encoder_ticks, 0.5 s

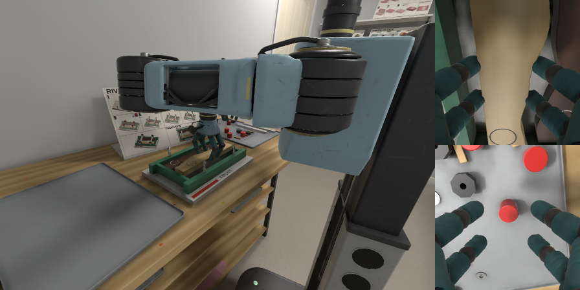R joints 72 79 -73 93 86 -89 -45, 454 -456 98, 0 0 -100, 52 86 0, 40, tips 19 -28 131, 19 28 131, -19 28 131, -19 -29 131. L joints 88 9 -99 98 -92 81 76, 377 -55 65, -1 -1 -100, 97 -22 -1, 41, tips 19 28 130, 19 -30 130, -19 -29 131, -19 24 130. Torso joints 706. Base. Camera 76 521 376, 38 -84 -39, -90 -43 4
2866,2942,1213,3104,3030,1037,1535,40,19,-28,131,19,28,131,-19,28,131,-19,-29,131,3054,2146,927,3160,998,2968,2918,41,19,28,130,19,-30,130,-19,-29,131,-19,24,130,706,0,0,2048

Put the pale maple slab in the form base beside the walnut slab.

2866,2943,1213,3104,3030,1037,1535,41,19,-28,131,19,29,131,-19,28,131,-19,-29,131,3030,2140,903,3148,972,2944,2917,27,19,-2,118,19,19,103,-19,19,103,-19,-21,101,706,0,0,2048
